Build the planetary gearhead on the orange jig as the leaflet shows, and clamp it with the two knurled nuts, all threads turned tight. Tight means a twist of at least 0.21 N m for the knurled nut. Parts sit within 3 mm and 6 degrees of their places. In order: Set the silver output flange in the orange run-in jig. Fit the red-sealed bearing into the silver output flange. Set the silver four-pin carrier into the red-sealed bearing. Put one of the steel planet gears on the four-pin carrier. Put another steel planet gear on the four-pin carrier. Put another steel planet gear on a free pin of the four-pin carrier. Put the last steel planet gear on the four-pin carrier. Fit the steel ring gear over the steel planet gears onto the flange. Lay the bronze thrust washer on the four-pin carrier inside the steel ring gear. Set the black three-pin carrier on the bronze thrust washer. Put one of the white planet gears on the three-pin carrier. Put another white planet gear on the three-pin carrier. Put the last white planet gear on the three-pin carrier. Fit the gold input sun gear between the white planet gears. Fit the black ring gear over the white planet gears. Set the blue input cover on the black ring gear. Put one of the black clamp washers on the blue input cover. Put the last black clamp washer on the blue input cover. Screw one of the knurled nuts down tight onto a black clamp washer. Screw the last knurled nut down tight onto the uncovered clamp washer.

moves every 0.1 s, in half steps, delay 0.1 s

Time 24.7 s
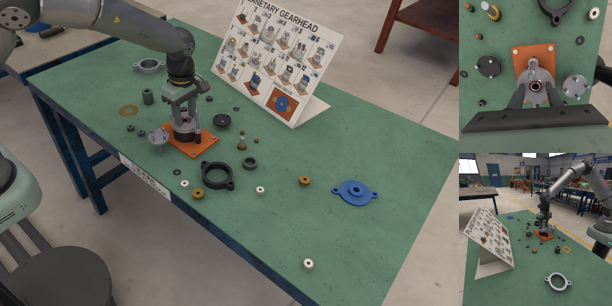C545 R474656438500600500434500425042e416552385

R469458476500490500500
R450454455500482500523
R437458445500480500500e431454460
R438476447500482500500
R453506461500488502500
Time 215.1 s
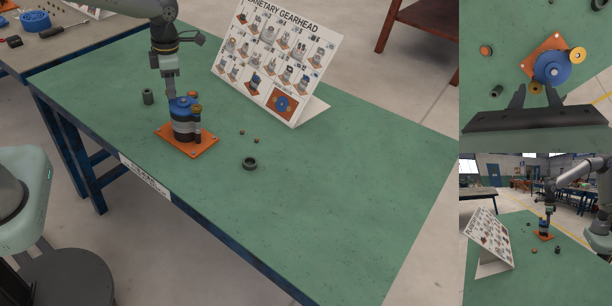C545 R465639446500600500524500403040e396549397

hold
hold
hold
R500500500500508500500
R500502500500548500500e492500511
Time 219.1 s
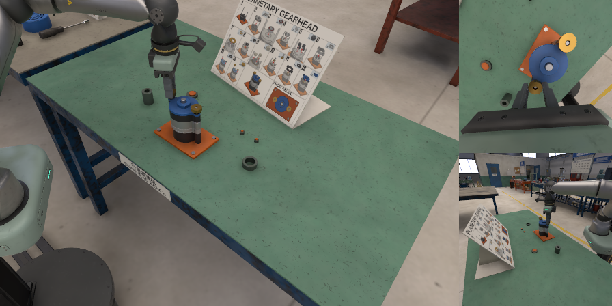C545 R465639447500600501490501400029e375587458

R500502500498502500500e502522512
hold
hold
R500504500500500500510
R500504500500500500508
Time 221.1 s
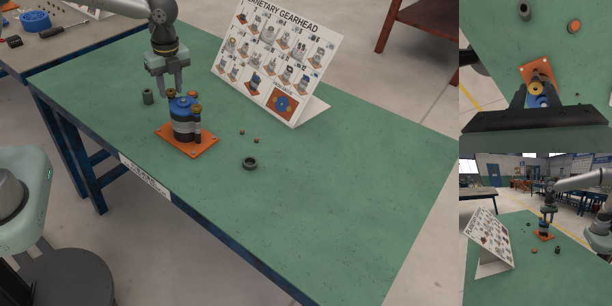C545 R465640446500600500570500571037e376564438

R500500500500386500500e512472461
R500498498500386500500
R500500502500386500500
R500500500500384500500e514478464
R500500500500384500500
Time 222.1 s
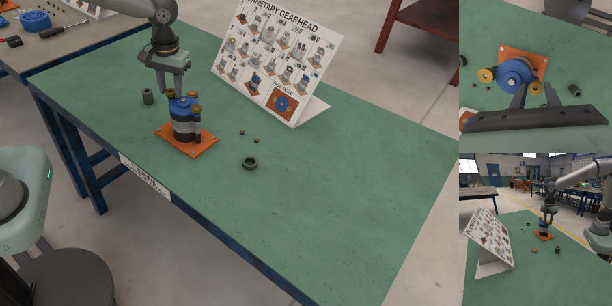C545 R465640446500600500401500514037e384552418

R500500502500386500500e509494479
R500500502500386500500
R500500500500386500500
R500500498500386500500
R500500500500384500500e507494483
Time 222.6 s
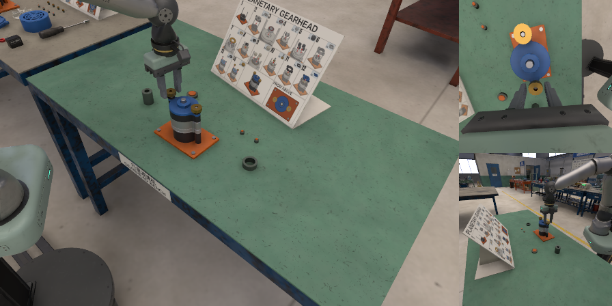C545 R465640446500600500443500418037e387551411

R500500500500384500500
R500500500500384500500
R500500500500412500463
R498500500500458500500
hold
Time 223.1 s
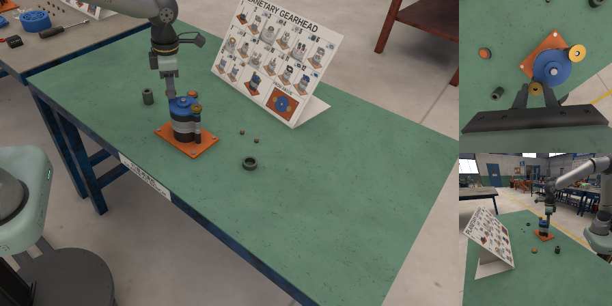C545 R465640447500600500524500403029e389550408

hold
R500500500500528500500e495502509
R500500500502574500500
R500500500502606500500
R500500500500616500500e489504521
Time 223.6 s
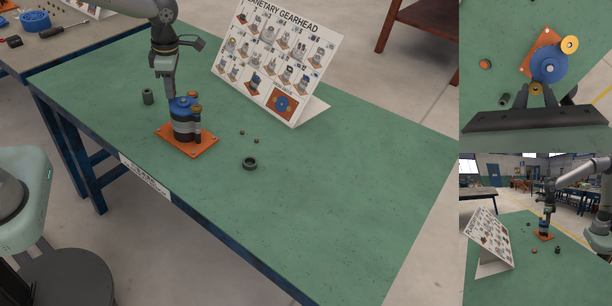C545 R465640446500600500477500403029e388550410

R500500500500616500500
R500500500500614500500
R500500500500614500500e487506522
R500500500500616500500
R500500500500616500500
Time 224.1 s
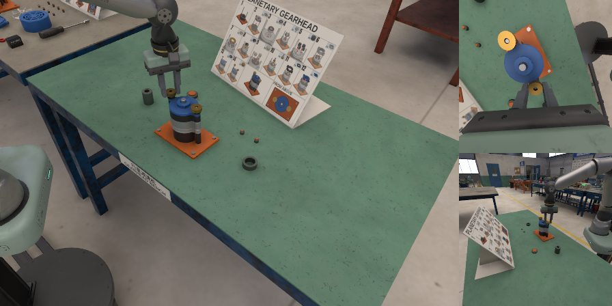C545 R465640446500600500403500478029e385552416

R500500500500614500500e486510528
R500500500500616500500
R500500500500616500500
R500500500500614500500e487514532
R500500500500614500500
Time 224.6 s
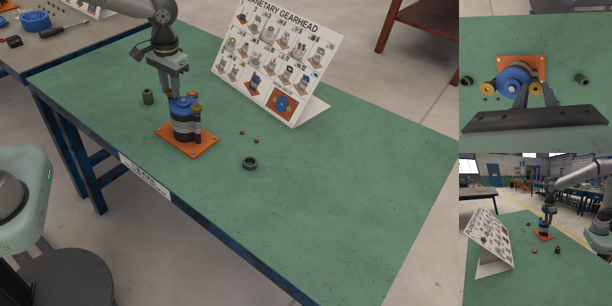C545 R465640446500600500436500577029e381555424

R500500500500616500500
R502500500500616500500e486524540
R502500500500614500500
R502500500500614500500e487528545
R502500500500616500500
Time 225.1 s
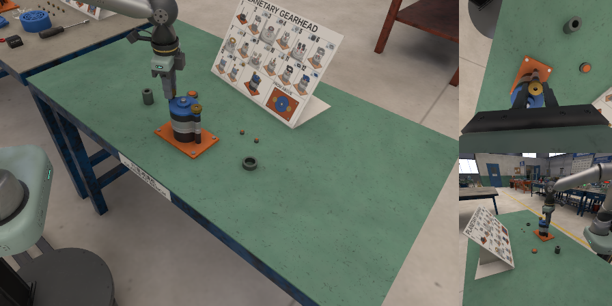C545 R465640447500600500540500592029e377561434

R502500498500616500500
R500500498500614500500e489538543
R500500498498614500500
R500500498498616500500
R500500498500616500500e496542542
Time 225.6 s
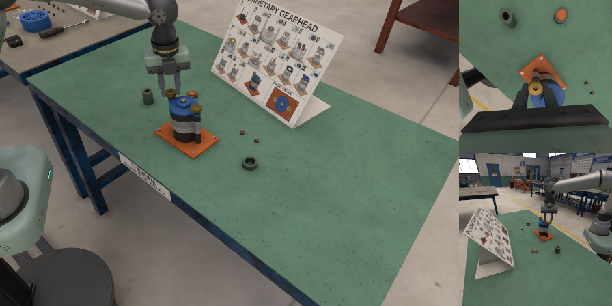C545 R465640447500600500600500506029e375571446

R500500498500616500500
R500500498498616500500
R500500498498614500500e501546535
R500500498500614500500
R500500498500616500500
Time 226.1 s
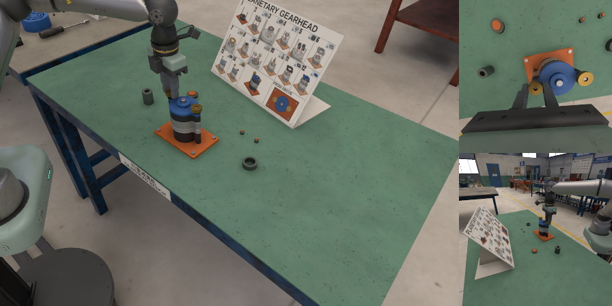C545 R465640447500600501550500413029e375583455

R500500498500616502500e506546527
R500500500500590502500
R500500500498542500500
hold
hold
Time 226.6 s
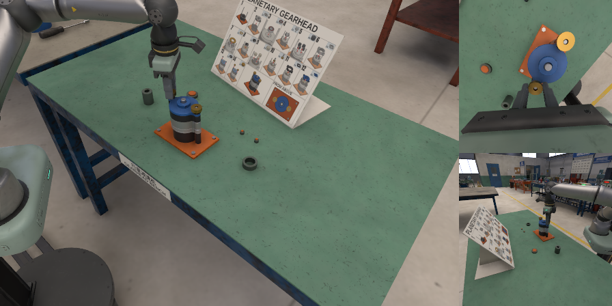C545 R465640447500600500489500401029e375590459

R500500500500500500510
R500500500500500500508
R500500500500490500500
R500500500498450500500
R500500500498408500500e497470481
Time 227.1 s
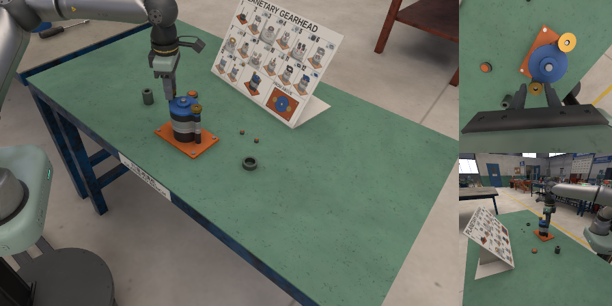C545 R465640447500600500506500400037e375588458

R498500500500388500500
R500500500500386500500e498458473
R500498498500386500500
R500500500500386500500e501458468
R500500500500384500500
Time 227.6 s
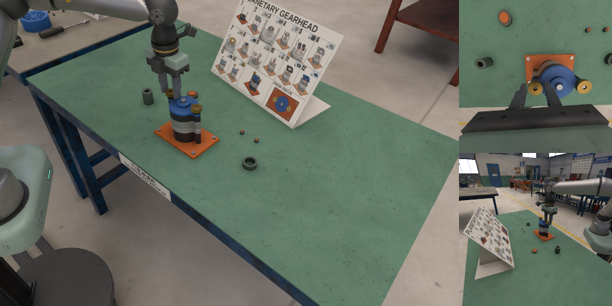C545 R465640446500600500591500458037e374576450

R500500500500384500500
R500498500500386500500e505460464
R500498500500386500500
R500500500500386500500
R500500498500386500500e510468459
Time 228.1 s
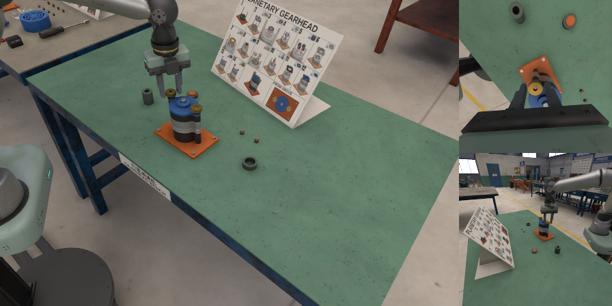C545 R465640447500600500584500554037e375567442

R500500502500384500500
R500500500500384500500
R500498498500386500500e512474461
R500500500500386500500
R500500502500386500500
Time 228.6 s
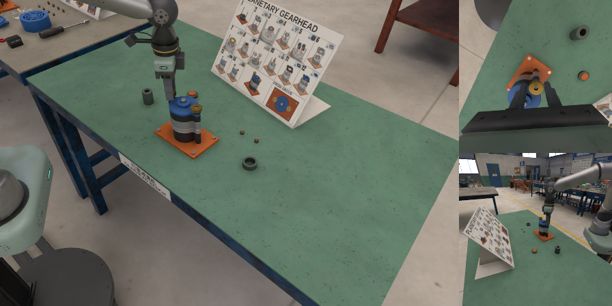C545 R465640447500600500479500598037e379557428

R500498500500386500500e513482468
R500500500500384500500
R500500500500384500500
R500498498500386500500e512490472
R500500500500386500500
